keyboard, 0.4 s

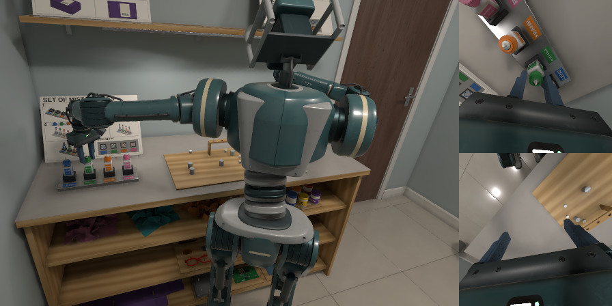R 229 407 1161, 0 100 0, -99 0 17, 110. L -531 562 995, 0 100 0, -46 -1 -89, 34. Base. Camera 663, 3 44 90, 100 -8 0

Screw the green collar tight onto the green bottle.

L> r1 s1 q48
